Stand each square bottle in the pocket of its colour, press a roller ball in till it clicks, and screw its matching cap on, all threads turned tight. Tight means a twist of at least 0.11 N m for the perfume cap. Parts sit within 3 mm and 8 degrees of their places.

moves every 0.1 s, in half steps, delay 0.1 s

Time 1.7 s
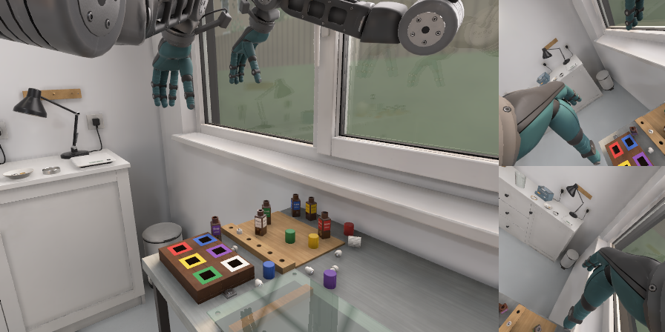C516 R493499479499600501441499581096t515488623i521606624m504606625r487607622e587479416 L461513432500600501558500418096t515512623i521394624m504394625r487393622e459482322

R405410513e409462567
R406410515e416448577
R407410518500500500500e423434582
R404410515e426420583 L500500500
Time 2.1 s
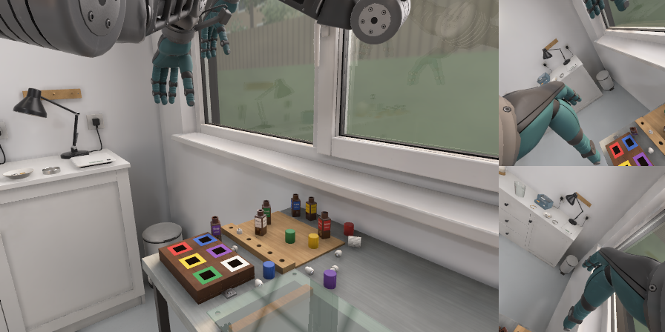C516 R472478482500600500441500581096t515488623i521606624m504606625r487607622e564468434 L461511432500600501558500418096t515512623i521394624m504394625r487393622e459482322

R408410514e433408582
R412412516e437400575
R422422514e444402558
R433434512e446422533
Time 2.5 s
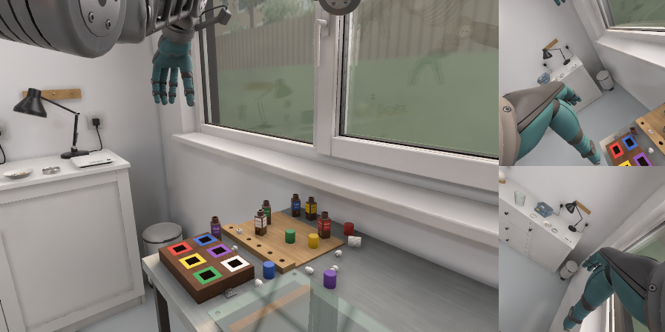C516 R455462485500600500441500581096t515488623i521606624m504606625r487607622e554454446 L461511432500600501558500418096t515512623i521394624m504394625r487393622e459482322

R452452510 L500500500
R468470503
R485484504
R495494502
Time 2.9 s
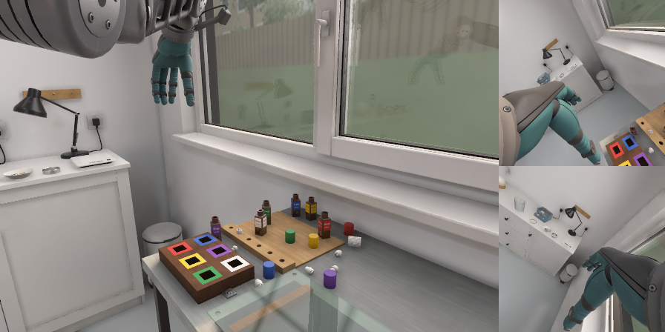C516 R446453487500600500441500581096t515488623i521606624m504606625r487607622e544441450 L461511432500600501558500418096t515512623i521394624m504394625r487393622e459482323

hold
hold
hold
B500500495
B500500482
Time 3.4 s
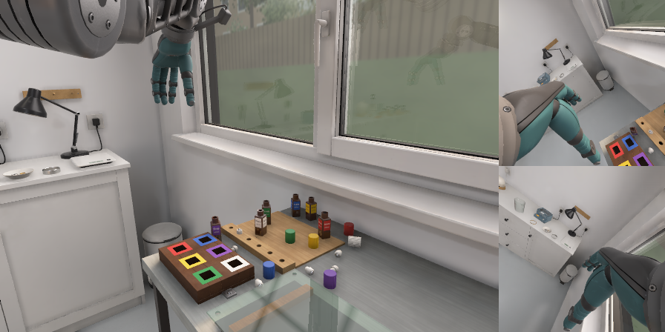C516 R447453487500600500441499581096t515488623i521606624m504606625r487607622e544441450 L461511432500600500557500418096t515512623i521394624m504394625r487393622e459482323

B500500464
B500500448
B500500436
B500500431
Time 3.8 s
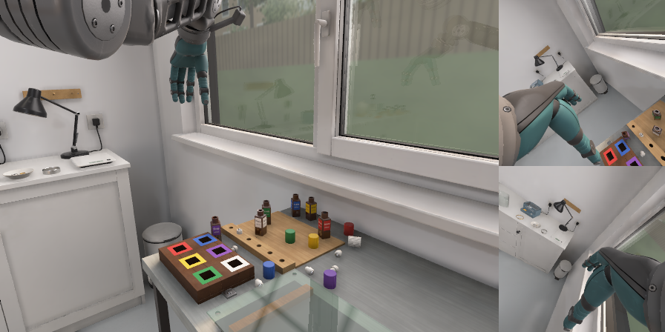C516 R467453498500600501453499588096t515488623i521606624m504606625r487607622e558441448 L474511441500600500546500411096t515512623i521394624m504394625r487393622e457482333

B500500431
B500500437
B500500448
B500500464
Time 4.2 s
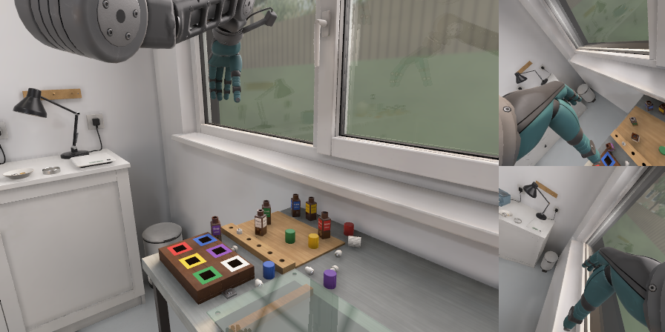C516 R496453508500600501469499595096t515488623i521606624m504606625r487607622e577441442 L492511450500600500529500404096t515512623i521394624m504394625r487393622e457482347

B500500482
hold
hold
hold
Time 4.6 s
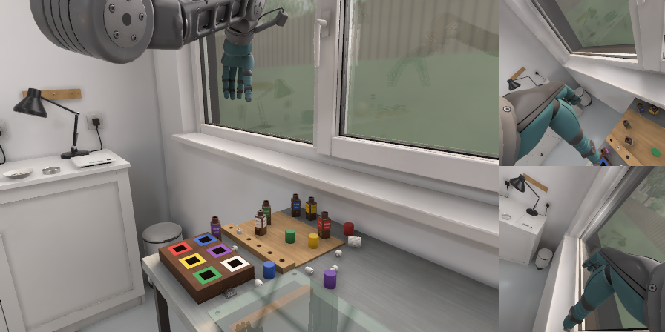C516 R501453509500600501472499596096t515488623i521606624m504606625r487607622e580441441 L496511452500600500526500403096t515512623i521394624m504394625r487393622e457482350

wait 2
R500504500 L500504500
R500514500e500514500 L500514500e500514500
R500526500e500526500 L500526500e500526500
R500538500e500538500 L500536500e500538500
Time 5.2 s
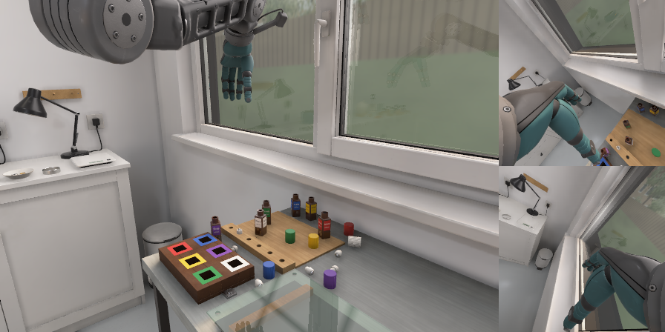C516 R500454509500600501472499596096t515488623i521606624m504606625r487607622e580442441 L495512452500600501526500403096t515512623i521394624m504394625r487393622e457483350

R500544500e500542500 L500544500e500542500
R500554500e501550498 L500554500e501546498
R501554498e501550498 L501554498e501546498
R500546500e500546500 L500546500e500544500
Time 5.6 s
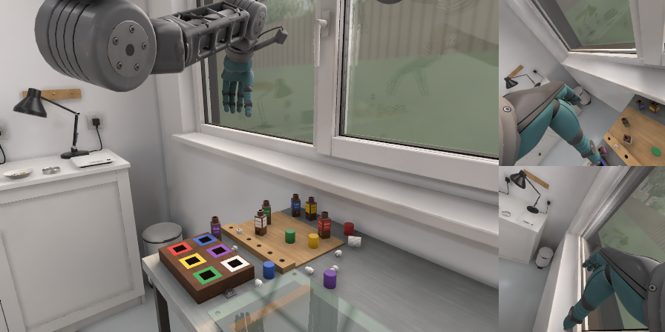C516 R500464509500600501472499596096t515488623i521606624m504606625r487607622e580451441 L495522452500600500526500403096t515512623i521394624m504394625r487393622e457491350

R500542500e500542500 L500542500e500544500
R500542500e500542500 L499542502e500544500
R500544500e500544500 L500546500e500544500
R500544500e500544500 L500546500e500544500
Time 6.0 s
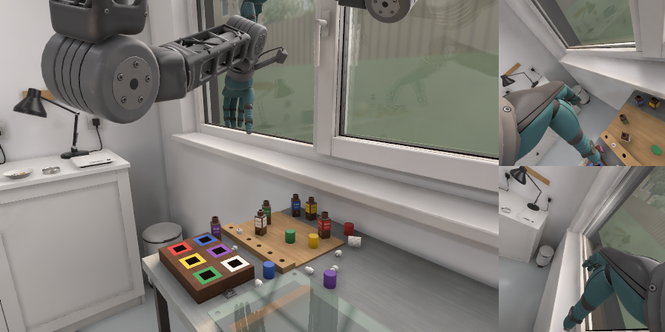C516 R501473509500600501472499596096t515488623i521606624m504606625r487607622e580460440 L495531452500600500526500403096t515512623i521394624m504394625r487393622e457500349

R500542500e500544500 L500542500e500544500
R500542500e500544500 L500542500e500544500
R500544500e500544500 L500542500e500544500
R500544500e500544500 L500544500e500544500
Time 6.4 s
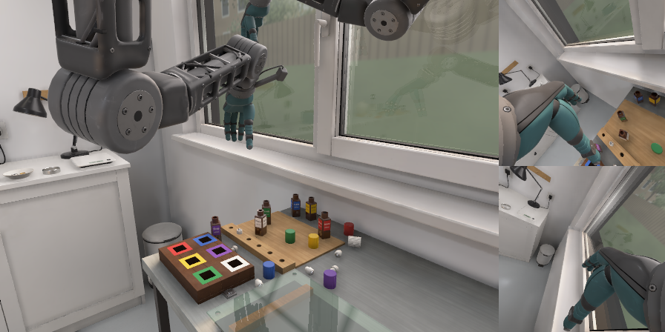C516 R501482509500600501472499596096t515488623i521606624m504606625r487607622e580469440 L495540452500600500526500403096t515512623i521394624m504394625r487393622e457509349

R500542500e500544500 L500542500e500544500
R500544500e500544500 L500544500e500544500
R500544500e500544500 L500544500e500544500
R500544500e500544500 L500544500e500544500
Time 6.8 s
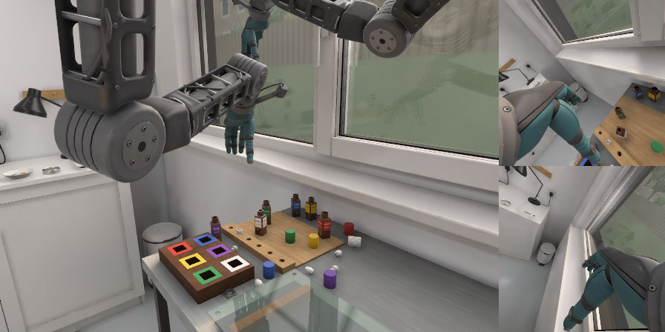C516 R500492509500600501472499596096t515488623i521606624m504606625r487607622e580481440 L495551452500600500526500403096t515512623i521394624m504394625r487393622e457521349

R500542500e500542500 L500542500e500544500
R500540500e499542502 L500540500e499544502
R500534500e499540502 L500534500e498544504
R500524500e499530502 L500524500e498534504
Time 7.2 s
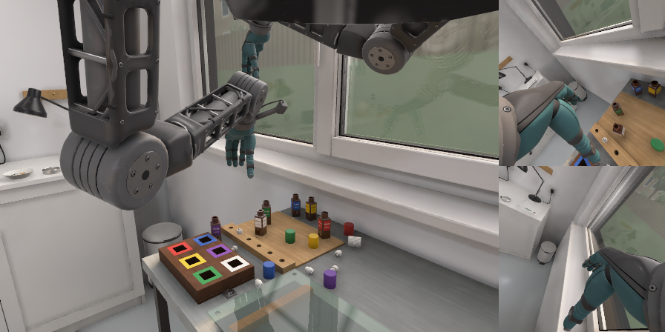C516 R500500509500600501472499596096t515488623i521606624m504606625r487607622e580487440 L495558452500600500526500403096t515512623i521394624m504394625r487393622e457527349

Le501516503
hold
hold
hold
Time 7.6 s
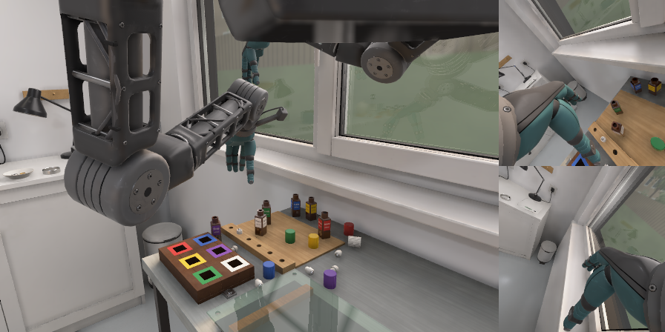C516 R500503509500600501472499596096t515488623i521606624m504606625r487607622e579491441 L495561452500600500526500403096t515512623i521394624m504394625r487393622e457532350

hold
hold
Li499500500m500504500
Li498500500m500524497r500516501
Li496500500m501551480r500543492
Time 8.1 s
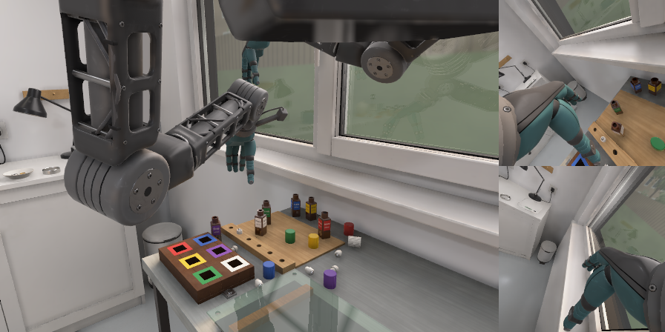C516 R500503509500600501472499596096t515488623i521606624m504606625r487607622e579491441 L496561452500600500526500403096t515512623i521394624m504394625r487393622e457532350

Li495500500m502555456r502562465
Lm502535456r503549448
Lm501513472r503523457
hold
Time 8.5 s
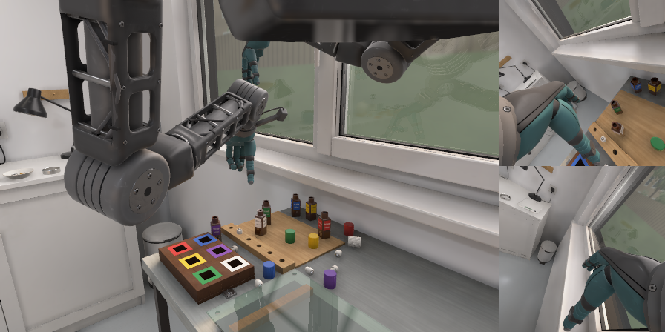C516 R500503509500600501472499596096t515488623i521606624m504606625r487607622e579491441 L496561452500600500526500403073t515512623i516395624m506454586r489456590e457532350

Lm500501495r500501493
Lt500497501i500503501r500500496
L501492503502500496500t500488501i500512501
L504484506505500493500t500489501r500499498
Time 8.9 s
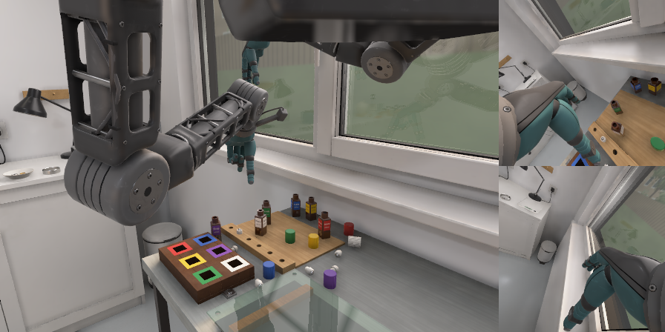C516 R501503509500600501472499596096t515488623i521606624m504606625r487607622e579491441 L496561452500600500526500403069t515511623i515398625m506456575r490460567e457532350

L514484517510502482500t500487500i500511499
L527496534517504472500t500489500i500510500e493500501
L543516552520504465500t500487500i500512500e485496513
L554536565522504464500t500487500i500513500e489492526
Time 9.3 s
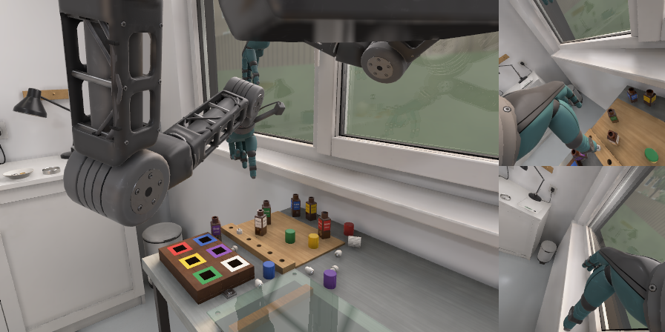C516 R501503509500600501472499596096t515488623i521606624m504606625r487607622e579491441 L500559457515599509525505403045t515495624i515414625m506456574r490460566e455532351

L562554573521504463500t500489500i500511500e495490535
L565566575521506463500t500491500i500505500e497488547
L563572571520506465500t500499500i500504500e510490548
L559572565519506467500t501483496i502520495m500500498r500500498e528494545
